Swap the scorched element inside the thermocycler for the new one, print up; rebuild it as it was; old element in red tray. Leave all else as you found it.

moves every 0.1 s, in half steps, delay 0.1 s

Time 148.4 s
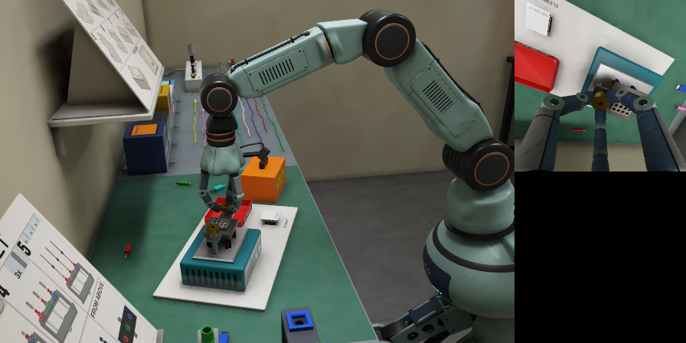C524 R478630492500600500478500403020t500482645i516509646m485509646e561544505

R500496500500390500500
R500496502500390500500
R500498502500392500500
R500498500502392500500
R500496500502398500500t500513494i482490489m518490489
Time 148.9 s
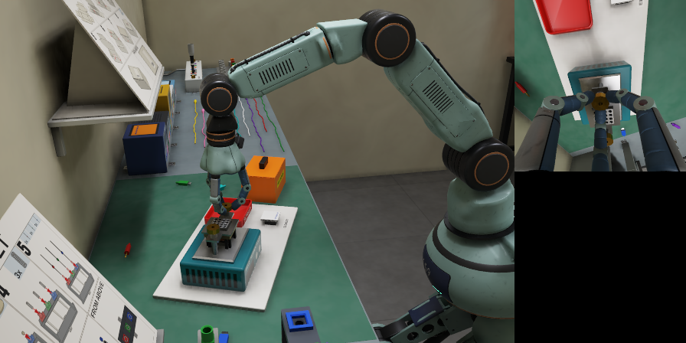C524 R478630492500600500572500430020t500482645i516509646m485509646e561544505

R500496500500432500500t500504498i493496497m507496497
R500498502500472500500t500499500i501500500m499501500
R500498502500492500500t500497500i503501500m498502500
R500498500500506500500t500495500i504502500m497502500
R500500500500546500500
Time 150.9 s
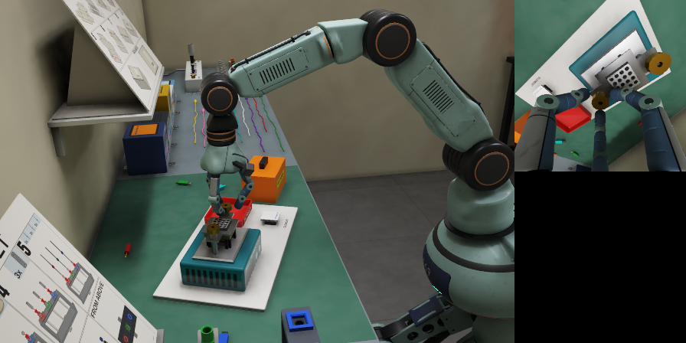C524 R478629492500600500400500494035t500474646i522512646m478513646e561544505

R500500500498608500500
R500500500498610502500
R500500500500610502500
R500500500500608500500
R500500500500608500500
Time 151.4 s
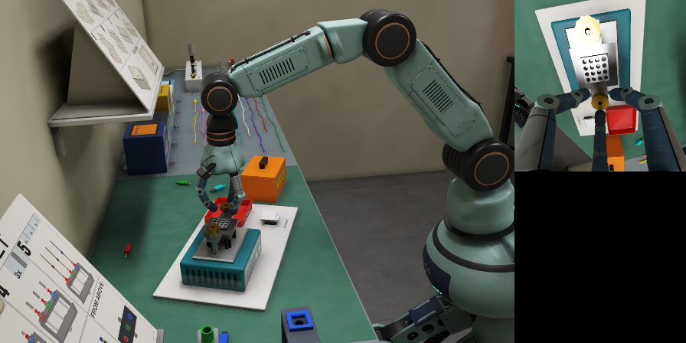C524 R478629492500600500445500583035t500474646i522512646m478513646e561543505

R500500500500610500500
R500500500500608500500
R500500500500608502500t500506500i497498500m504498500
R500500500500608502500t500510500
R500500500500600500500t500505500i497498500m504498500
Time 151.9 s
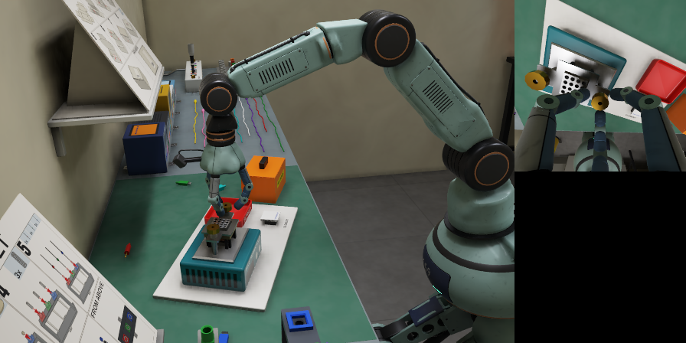C524 R478629492500600500544500590034t500475646i522512646m478512646e561544505

R500500500500564500500t500505500i496498500m504498500
Rt500499499m504498500
Rt500499500i496498501m504498500
Rt500504498i497498498m504498498
Rt500513495i487493493m513492493
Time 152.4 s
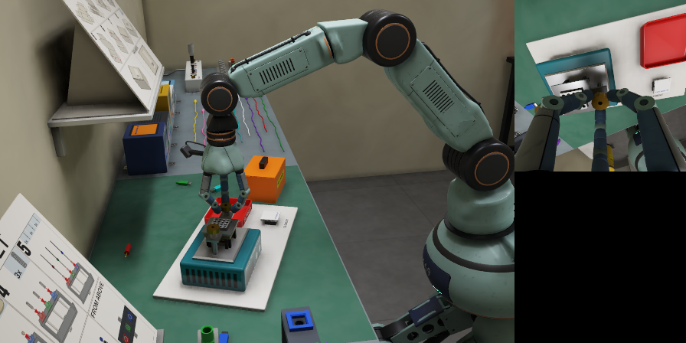C524 R478629492500600501581500559023t500480646i517509647m483510647e561544505

Rt500520491i479488486m522487486
Rt500521490i476487485m524486484
R500500502
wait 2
R500500500500456500500
R500500500500408500500
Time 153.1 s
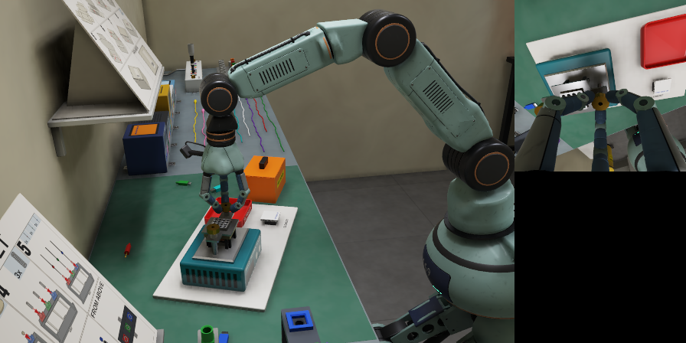C524 R478630492500600501581500559020t500482646i516509645m484510646e561544505

R500500500500392500500
R500500502500394498500
R500500502502392498500
R500500500502392500500t500520489i479486486m525488484
R502500500500390500500
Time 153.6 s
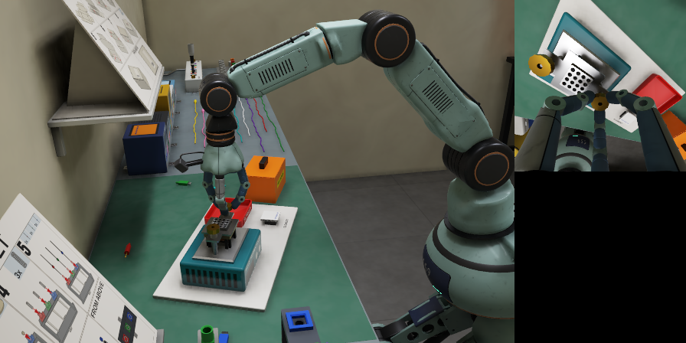C524 R478630491500600500499500600020t500482646i515510645m484508646e561544505

R500500502500390500500
R500500502500392500500
R500500502500394500500
R500500502502394500500
R500500502502390500500
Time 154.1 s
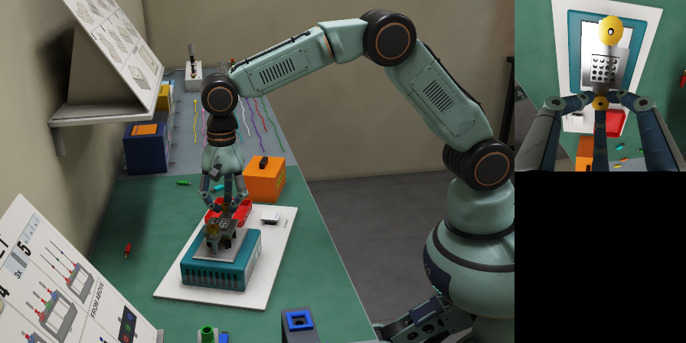C524 R478630492500600500414500550020t500483646i515509645m484509646e561543505

R500500502502392498500
R498500502500390498500
R498500500500390500500
R498500500500394500500
R498500500502392500500
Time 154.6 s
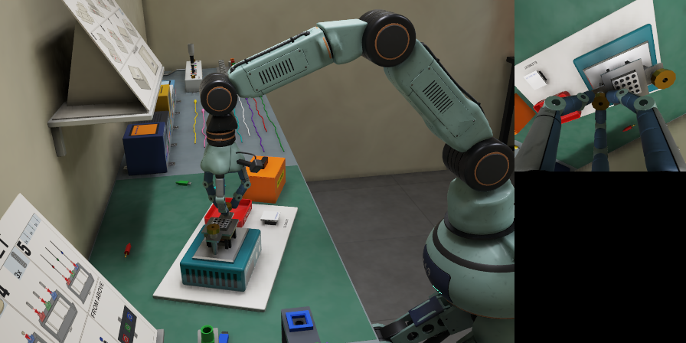C524 R478630492500600500413500451020t500483646i516509646m485510646e561544505

R498500500502390500500
R500500500500392500500
R500500500500392500500
R500500500500392500500
R500500500502392500500
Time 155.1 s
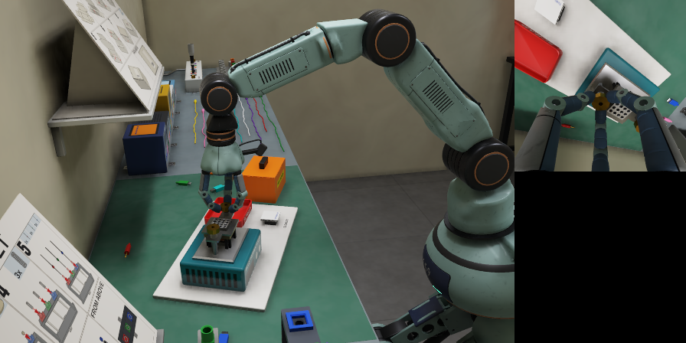C524 R478630492500600500498500400020t500483646i516509645m485510646e561544505

R500500500502392500500
R500500500500392500500
R500500500500390498500i478488486m525488484
R500500500502398500500t500515492i483490490m519490489
R500500500500434500500t500505498i494496497m507497497
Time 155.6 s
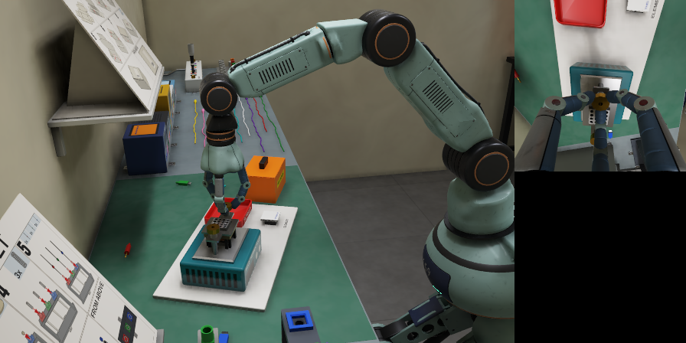C524 R478629492500600500585500447020t500483646i516510645m485510646e561544505

R502500500500472500500t500499500i501500500m499500500
Rt500497500i503501500m498501500
R500500500500506500500t500495500i504502500m497502500
R500500500500546500500t500493500i506503500m495503500
R500500500500588500500i504502501
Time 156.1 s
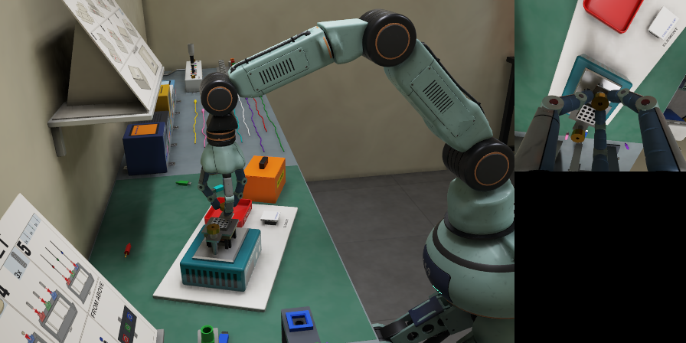C524 R478629492500600500596500473026t500479646i518511646m482511646e561544505

R500500500500604500500t500497500
R500500500500610502500
R500500500500610502500
R500500500498608500500
R500500500498608500500
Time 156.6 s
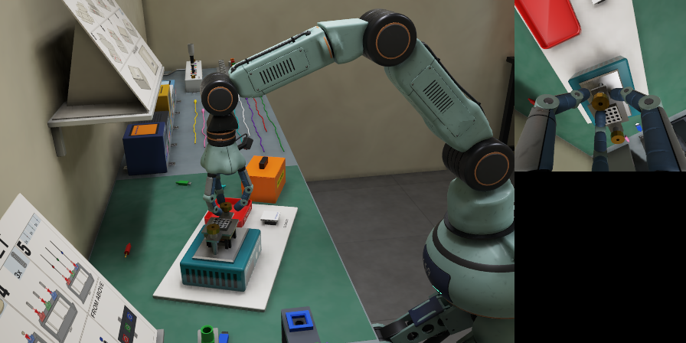C524 R478629492500600501534501406036t500474646i522513647m477513646e561543505

R500500500500610500500
R500500500500610500500
R500500500498608500500
R500500500498608502500
R500500500500608502500
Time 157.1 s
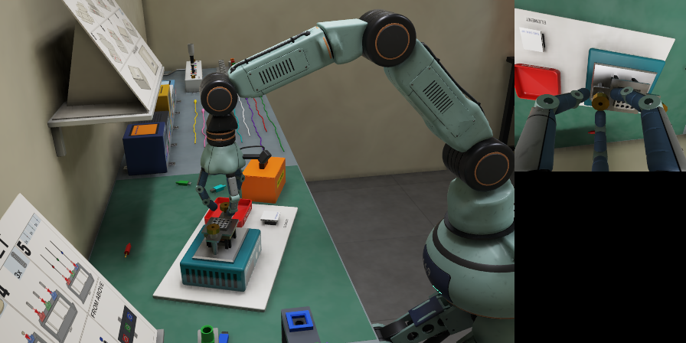C524 R478629492500600500436500423036t500474646i522513647m477513646e561544505

R500500500500610500500
R500500500500608500500
R500500500498608500500
R500500500498608500500
R500500500500608500500
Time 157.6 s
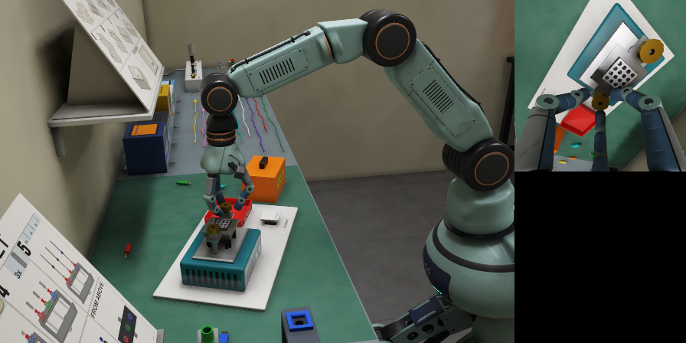C524 R478629492500600500401500515036t500474646i522513647m477513646e561544505

R500500500500608500500
R500500500500610502500
R500500500500610502500
R500500500500610500500
R500500500500608500500
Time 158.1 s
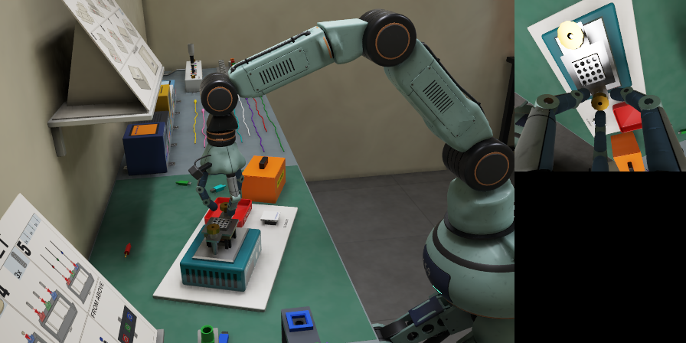C524 R478629492500600500463500593036t500474646i522513647m477513646e561544505

R500500500500610502500
R500500500500608502500t500505500i496497500m505497500
R500500500498610500500t500509500m508495500
R500500500498602500500t500504500i496497500m504498500
R500500500500564500500t500504500i495497500m504497500
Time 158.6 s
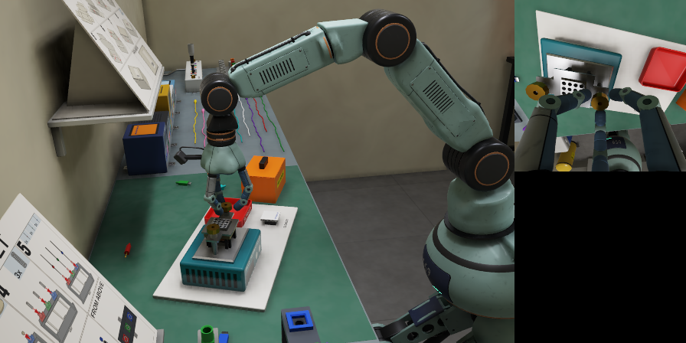C524 R478629492500600500561500579029t500478646i520511647m481511647e561544505

R500500500500522500500t500501499i499499499m501499499
Rt500508497i491495495m510494495
Rt500514494i484492491m516490491
R500498500500492500500t500515493i483491490m517489490
R500498500502454500500m517489490
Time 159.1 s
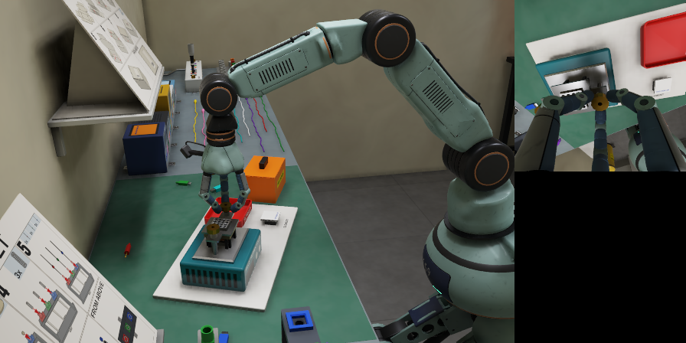C524 R478630492500600500581500558022t500481646i516509646m484510646e561544505

R500498500502412500500t500514493i483490491
R500498500500392500500i484489491m519490489
R500498500500392500500t500516492i482487489m521489487
R500498500500394500500t500518491i480486487m524487486
R500498500500390500500t500519490i479486486m525487484
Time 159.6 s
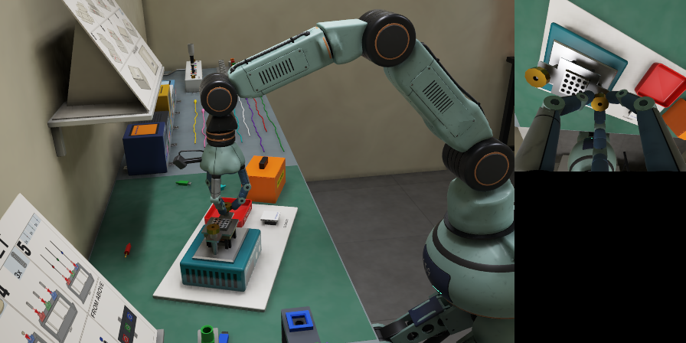C524 R478630492500600500519500598021t500482646i515510645m484509646e561544505

R500498500500390500500m524487485
R500498500502392500500
R500498500502392500500
R500498500500394498500
R500498502500392498500
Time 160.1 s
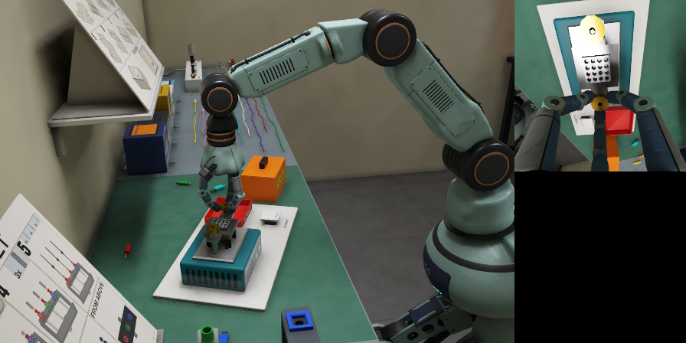C524 R478630491500600500425499566020t500482646i515509645m484509646e561543505

R500498502500392500500
R500498500500390500500i480486487m524488485
R500498500502392500500
R500498502502392500500
R500498502500394500500
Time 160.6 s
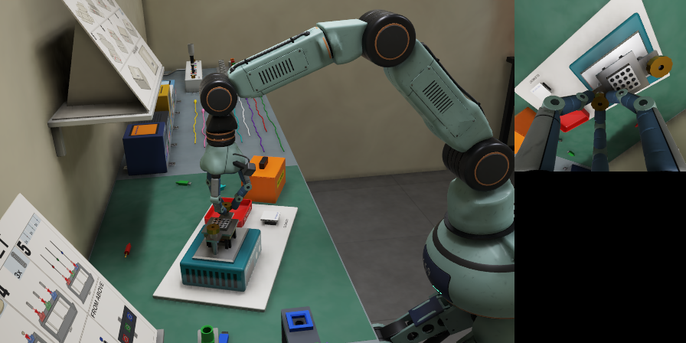C524 R478630492500600500405500469020t500482646i515509645m484509646e561544505

R500498500500392500500
R500498500500392500500
R500498500502392500500
R500498500502390500500
R500498500502390498500
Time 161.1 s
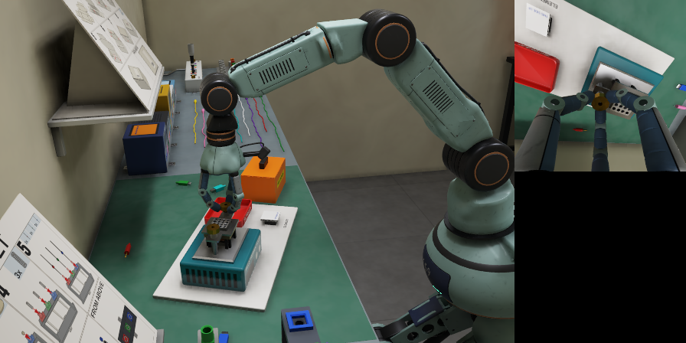C524 R478629492500600500477500403020t500482646i516509646m485509646e561543505

R500498502500392498500
R500498502500390500500
R500498500500392500500
R500498500502390500500
R500498500500398500500t500514493i484489490m518489489
